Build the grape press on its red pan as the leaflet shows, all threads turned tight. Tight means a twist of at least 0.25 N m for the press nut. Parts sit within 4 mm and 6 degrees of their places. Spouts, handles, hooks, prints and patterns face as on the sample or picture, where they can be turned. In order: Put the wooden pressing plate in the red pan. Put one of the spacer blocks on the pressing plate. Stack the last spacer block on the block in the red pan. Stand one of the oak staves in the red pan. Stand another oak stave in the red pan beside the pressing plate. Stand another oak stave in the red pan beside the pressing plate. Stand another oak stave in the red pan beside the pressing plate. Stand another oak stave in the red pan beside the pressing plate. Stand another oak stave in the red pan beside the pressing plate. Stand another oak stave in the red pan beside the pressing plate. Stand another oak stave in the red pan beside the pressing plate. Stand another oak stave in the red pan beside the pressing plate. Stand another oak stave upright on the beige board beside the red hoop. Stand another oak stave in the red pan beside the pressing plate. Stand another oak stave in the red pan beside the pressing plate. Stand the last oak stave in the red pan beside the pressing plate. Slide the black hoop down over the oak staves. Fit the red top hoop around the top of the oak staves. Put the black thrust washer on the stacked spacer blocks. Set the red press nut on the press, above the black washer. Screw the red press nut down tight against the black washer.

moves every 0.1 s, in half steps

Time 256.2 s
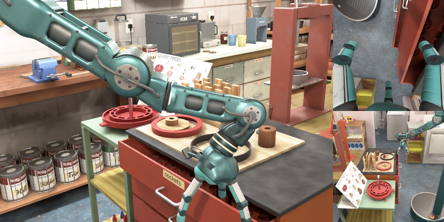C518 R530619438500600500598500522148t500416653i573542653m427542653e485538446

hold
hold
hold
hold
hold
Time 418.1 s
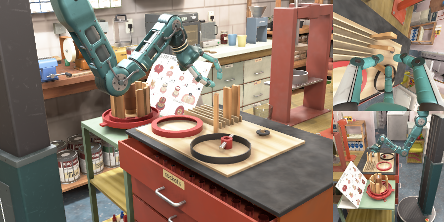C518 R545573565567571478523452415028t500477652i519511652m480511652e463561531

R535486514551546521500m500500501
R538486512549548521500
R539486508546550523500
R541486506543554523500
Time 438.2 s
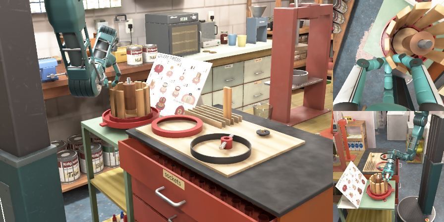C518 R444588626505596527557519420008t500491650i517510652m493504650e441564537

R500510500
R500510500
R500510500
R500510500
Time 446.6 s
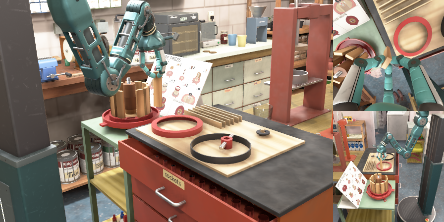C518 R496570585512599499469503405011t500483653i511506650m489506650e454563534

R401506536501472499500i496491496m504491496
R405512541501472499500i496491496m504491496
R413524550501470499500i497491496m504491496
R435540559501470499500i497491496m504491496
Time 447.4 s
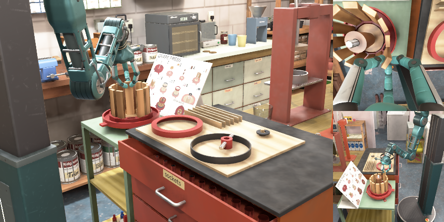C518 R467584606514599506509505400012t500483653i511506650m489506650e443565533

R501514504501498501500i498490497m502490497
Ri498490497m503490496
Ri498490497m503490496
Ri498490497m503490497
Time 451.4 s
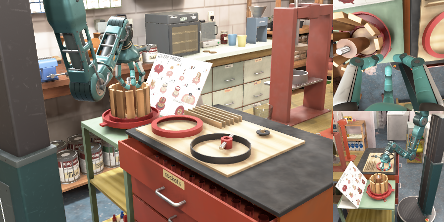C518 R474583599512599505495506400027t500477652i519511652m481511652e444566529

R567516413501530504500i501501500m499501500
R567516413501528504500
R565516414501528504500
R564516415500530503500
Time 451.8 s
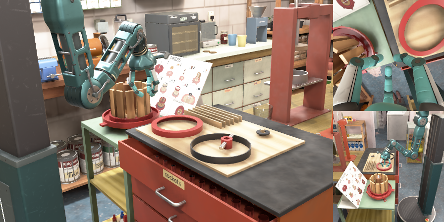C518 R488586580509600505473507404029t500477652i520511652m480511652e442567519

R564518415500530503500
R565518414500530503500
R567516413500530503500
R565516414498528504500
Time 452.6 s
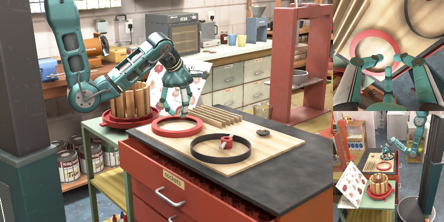C518 R516594543504600503434505425029t500477652i520511652m480511652e445567514

R565514414497530503500
R566516415497528503500
R566516415498528504500
R563514418499528501500
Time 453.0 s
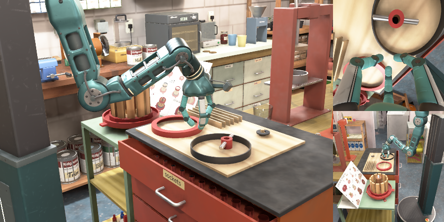C518 R530597524501600501419502441029t500477652i520511652m480511652e454566512

R559514422499528501500
R548512434499524501500
R538508449499518501500
R524506467497510500500
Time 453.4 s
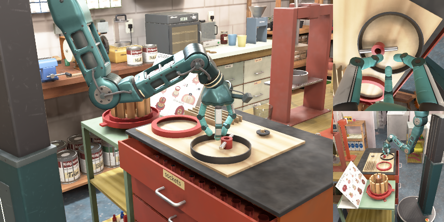C518 R541600510500600501410500456029t500477652i520511652m480511652e463563509

R511502485497504500500
hold
hold
hold
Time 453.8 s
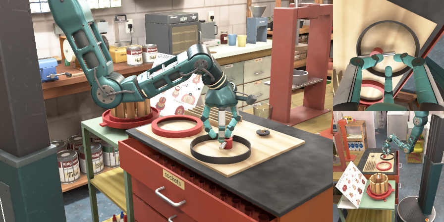C518 R542600508500600500409500458029t500477652i520511652m480511652e464563508

hold
Rt500499501i501500501m499500501
Rt500487504i512507504m488507504
Rt500458504i536521503m464521503
Rt500437494i559534493m441534493
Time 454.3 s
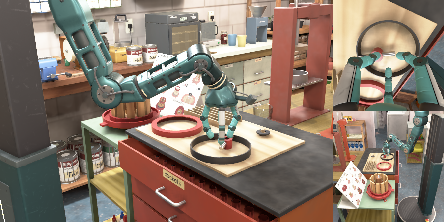C518 R542600508500600500409500458061t500460657i533519656m467519656e464563508

Rt500437483i561535482m439535482
Rt500456480i542524481m458524481
Rt500478486
hold
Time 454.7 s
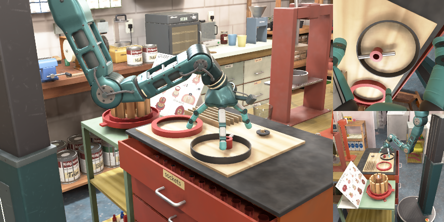C518 R542600508500600500409500458148t500399641i593554639m407554640e464563508

Rt500495496
Rt500494495
hold
R500502500
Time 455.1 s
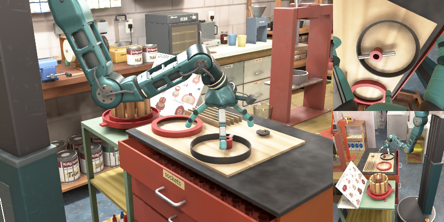C518 R542600508500600500409500458148t500392636i595555638m405555638e464563508

R500510500t500500499
R499522501
R499532501
R499540501
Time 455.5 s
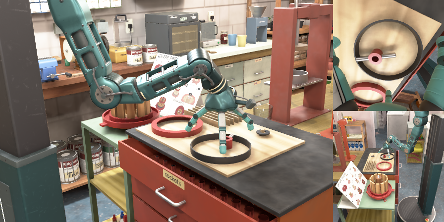C518 R542604508500600500409500458148t500392635i595555638m405555638e463563508

R500536500
R500530500
R500518500
hold
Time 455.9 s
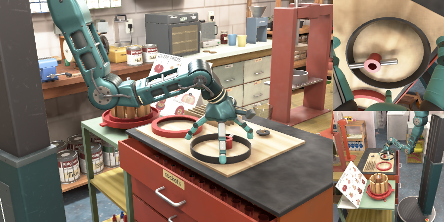C518 R542610508500600500409500458148t500392635i595555638m405555638e461564509

hold
hold
Rt500505504i495497502m505497502
hold
Rt500504504
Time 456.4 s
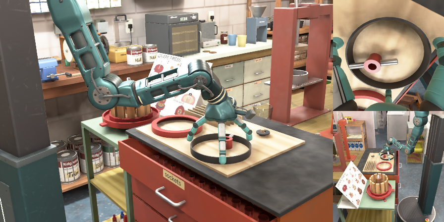C518 R542611508500600500409500458148t500396639i590552640m410552640e461564509

Rt500503503i496497503m504497503
Rt500503503i495497504m505497504
Rt500504504
Rt500505504i495497504m505497504
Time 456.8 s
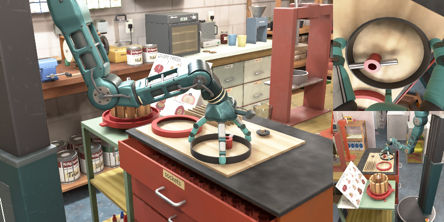C518 R542611508500600500409500458148t500400643i585549643m415549644e461564509

Rt500505504i496498504m504498504
Rt500506504i501500500m499500500
Rt500503501i495497502m505497502
Rt500512504i482489508m518490508
Rt500521507i469482511m531482511
Rt500524508i465480511m534480511
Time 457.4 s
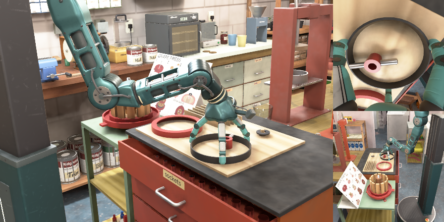C518 R542610508500600500409500458148t500405645i583548645m418547646e461564509

Rm534481510
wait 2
R500490500
R500476500
R503456500501496499500
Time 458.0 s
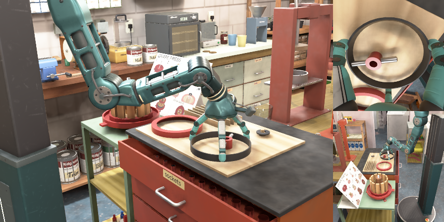C518 R542607508500600500410500457148t500405645i583548645m418547646e462564508

R497444506501488499500
R482446530500478500500
R462456559500470500500
R448468580500468500500
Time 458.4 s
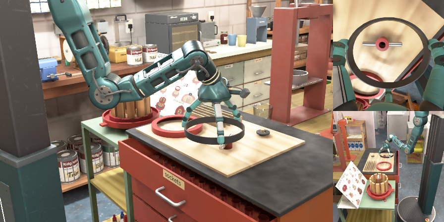C518 R538598514500600500417500445148t500405645i583548645m418547646e462564510

R442474591500466500500
R439476593500464500500
R442476591501466501500
R442476591501466501500
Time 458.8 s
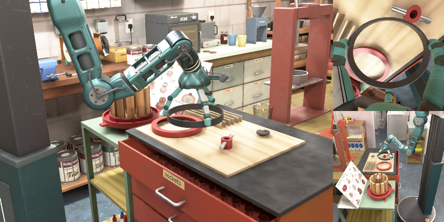C518 R524592536501600500436500423148t500405645i583548645m418547646e455566514

R443476592501464501500
R442476593501464501500
R442476593501466501500i465481510m533482509
R440476592501466501500i465481510m533482509
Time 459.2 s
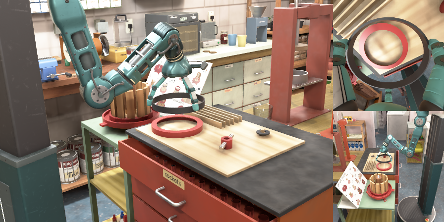C518 R513588553500600499455500410148t500405645i583548645m418547646e453566518

R442474591501466501500i466481510m533482509
R442474591501466501500i466481510m533482510
R443476592501466501500i466481510m533482510
R443476592503464500500i466481510m533482510
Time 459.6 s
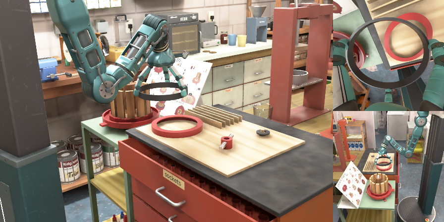C518 R499582576500600500483500401148t500405645i582548645m418547645e454565525

R443476592501464501500i466481510m533482510
R443474592501466501500i466481510m533483510
R442474593501466501500i466481510m534483510
R440474592501466501500i466481510m534483510
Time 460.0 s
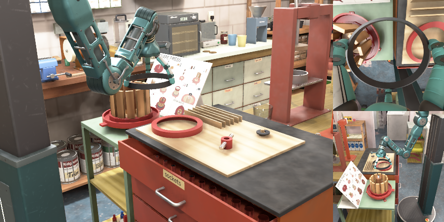C518 R486577596500600499509499400148t500405645i582548645m418547645e456562536

R442476591503466500500i466481510m534483510
R442476591503464500500i466481510m534483510
R442474591500464500500i465482510m534483510
R443474589500466500500i465482510m534483510
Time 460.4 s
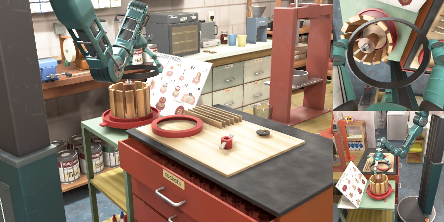C518 R474572615500600499535499406148t500405645i582548645m418547645e456556550

R448482582501468501500i465482510m534483510
R459508565503468500500i465482510m534483510
R471538542503468500500i465482510m534483510
R485558519501474501500i465482510m534483510
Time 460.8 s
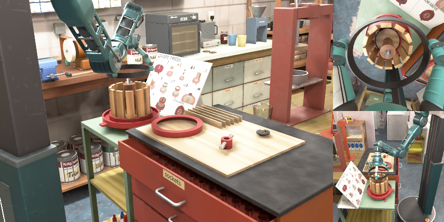C518 R465577628500600499556499417148t500405645i582548645m418547645e455551560

R498562504501482501500i465482510m534483510
R503550497i465482510m534483510
R503534497503498500500i465482510m534483510
R501516499i465482510m534483510
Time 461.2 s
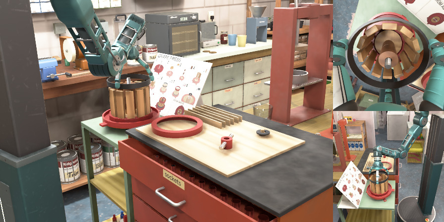C518 R465587628500600500561500421148t500405645i582548645m418547645e454553557

R499504499500500500500i465482510m534483510
Ri465482510m534483510
Ri465482510m534483510
Ri465482510m534483510
Rt500522507i465482510m534483510
Ri465482510m534483510
Ri465482510m534483510
Ri465482510m534483510
R500502500i465482510m534483510
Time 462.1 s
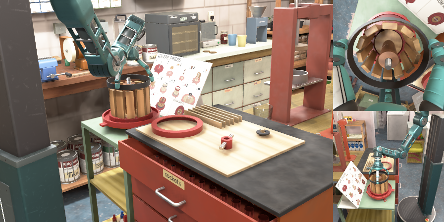C518 R465587628500600500561500421148t500405645i582548645m418547645e454553557

R500508500i465482510m534483510
R500510500i465482510m534483510
R500508500i465482510m534483510
R500508500i465482510m534483510
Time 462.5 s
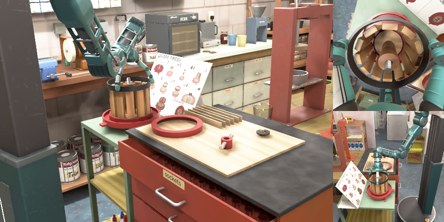C518 R465589628500600500561500421148t500405645i582548645m418547645e454553556

R501508499i465482510m534483510
R501508499i465482510m534483510
R500508500i465482510m534483510
R500508500i465482510m534483510
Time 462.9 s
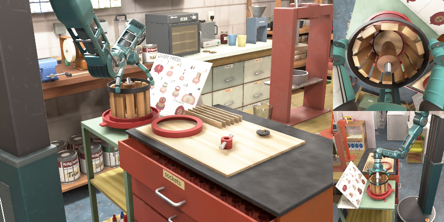C518 R465591628500600500561500421148t500405645i582548645m418547645e453554556

R499508499i465482510m534484510
R499508499i465482511m534484510
R499508499i465482510m534484510
R500506500i465482510m534484510
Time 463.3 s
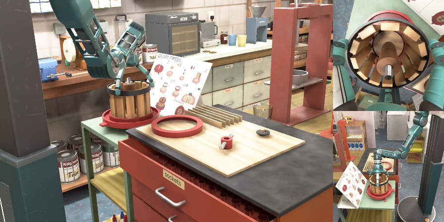C518 R465593628500600500561500421148t500405645i582548645m418547645e453554555

Ri465482510m534484510
Ri465482510m534484510
Ri465482510m534484510
Ri465482510m534484510
Ri509505494m533481510
Ri511506493
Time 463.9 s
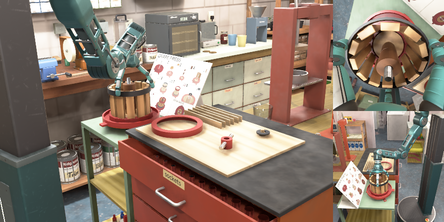C518 R465594628500600500561500421148t500405645i584548644m419547646e453554555

hold
Rt500521507i506503496m526485507
R507496502500500497500i503501498m525485506
R507498502i500500499
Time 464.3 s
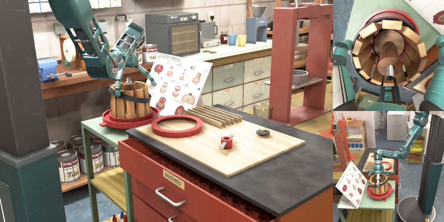C518 R464594628500600500561500421148t500410647i595555637m425544649e453554555

Rm525485506
hold
hold
hold
hold
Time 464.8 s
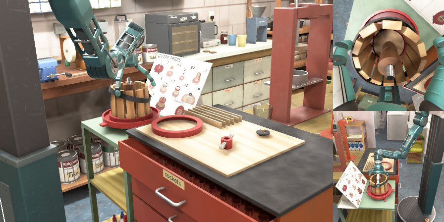C518 R464594628500600500561499421148t500410647i591553639m424544649e453554555

R506496500502500493500
R504492502502500482500
R501488501504500466500
R497484500506500454500
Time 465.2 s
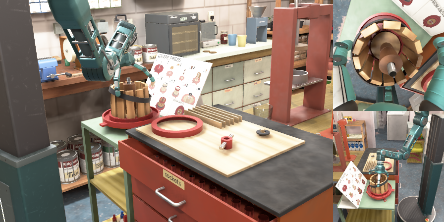C518 R464592628517598502561491421148t500410648i591553639m424544649e449556554

R493482498509500441500
R490484498510500431500
R487492498511500425500
R485500498511500428500
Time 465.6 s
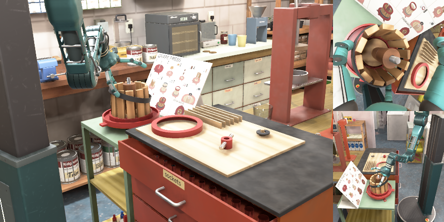C518 R461588627561579508551469420148t500410648i591553639m425543649e437560548

R487514498509500438500
R492526500507500448500
R497538500505500458500
R500546500506500465500
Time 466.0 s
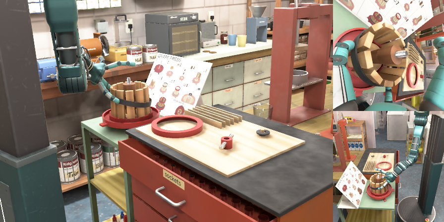C518 R458593627583554511539458418148t500411648i591553639m426543649e430562542

R501548501506500471500
R503548500504498475500
R506546500502498482500
R508542500501500486500
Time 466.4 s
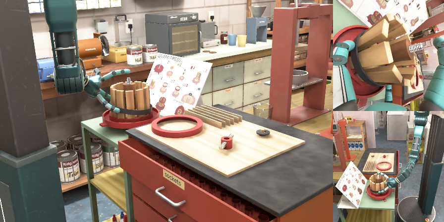C518 R456602627590542513533455417148t500412648i591553639m426543649e428562542

R510526502
hold
R513502502502500496500
hold
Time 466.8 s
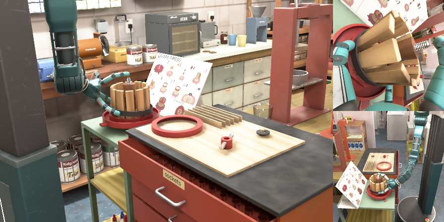C518 R456604627591540512532454417148t500412648i591553639m426543649e427561543

hold
hold
R503502500t500514504i502501499m521488506
R493502498t500506502i501500500m508495503
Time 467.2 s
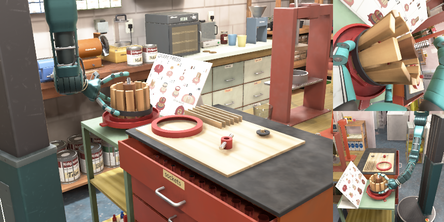C518 R455604627591540512532454417148t500413649i592553639m427542650e427561543

R487500498t500499500m499500500
R485498498t500497498i500500499m497502499
R487498498t500496498i502501499m496502499
Rt500491495i503502498m493504498
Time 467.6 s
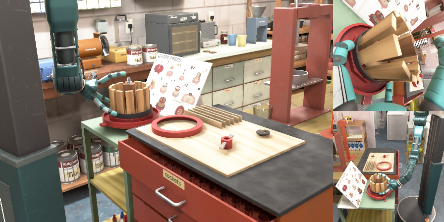C518 R453604626591539512531454417148t500410647i593554638m424544649e426561543

Rt500485491m487507492
Rt500484489m482511487
Rm486508490
Rt500495496
